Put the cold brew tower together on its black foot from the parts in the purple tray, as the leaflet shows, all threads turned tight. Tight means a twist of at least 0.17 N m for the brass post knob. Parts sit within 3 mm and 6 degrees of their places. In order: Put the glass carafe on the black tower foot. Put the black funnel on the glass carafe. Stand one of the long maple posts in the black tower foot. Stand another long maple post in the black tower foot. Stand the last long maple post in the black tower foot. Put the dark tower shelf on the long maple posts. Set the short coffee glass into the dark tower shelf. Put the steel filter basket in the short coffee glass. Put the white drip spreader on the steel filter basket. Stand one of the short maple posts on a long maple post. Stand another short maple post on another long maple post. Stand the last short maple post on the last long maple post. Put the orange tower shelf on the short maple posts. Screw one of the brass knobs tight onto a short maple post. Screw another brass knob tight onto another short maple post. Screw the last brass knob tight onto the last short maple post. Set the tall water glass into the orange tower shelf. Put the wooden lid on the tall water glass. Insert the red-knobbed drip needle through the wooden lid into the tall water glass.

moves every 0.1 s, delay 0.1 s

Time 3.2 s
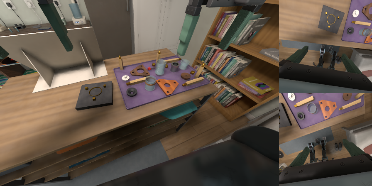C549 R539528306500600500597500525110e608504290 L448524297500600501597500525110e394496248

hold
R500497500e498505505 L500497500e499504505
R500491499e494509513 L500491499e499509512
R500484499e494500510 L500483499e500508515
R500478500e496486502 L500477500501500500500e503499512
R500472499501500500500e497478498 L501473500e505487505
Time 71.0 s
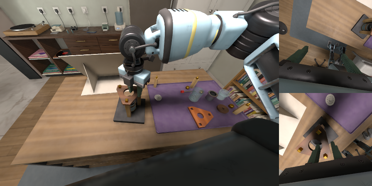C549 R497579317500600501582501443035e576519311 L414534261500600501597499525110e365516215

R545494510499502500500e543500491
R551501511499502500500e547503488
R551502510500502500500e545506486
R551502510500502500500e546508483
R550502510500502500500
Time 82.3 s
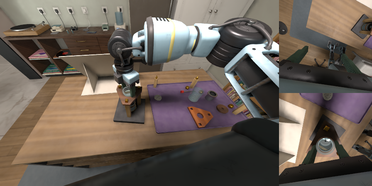C549 R487585322500600500565500424058e563528314 L414534261500600501597499525110e365516215

hold
R500503500500500500511
hold
hold
hold
hold
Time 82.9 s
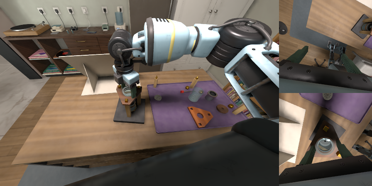C549 R487586322500600501565500424069e563528314 L414534261500600501597499525110e364516215

hold
R501491501
R504482502
R518480504
R535486505e532492497
R546492507e544496495
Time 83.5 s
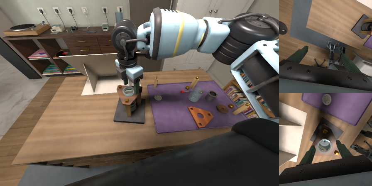C549 R495579324500600501565500424069e571525314 L414534261500600501597499525110e365516215

R551496508499499500500e548498492
R552498508
R551498508
R551499508
R552500508500499500500
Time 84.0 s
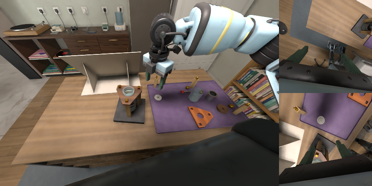C549 R523577328500600500566500425069e597526307 L414534261500600501597499525110e365516214

R551502508
R551503508e539507478
R551505508e537506476
R551506509500499500500
R551508508
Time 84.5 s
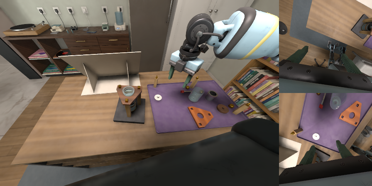C549 R551579332499600501567501426069e618531295 L414534261500600501597499525110e365516214

R551511508
R551512508500499499500
R550514508
R549515508
R550516508
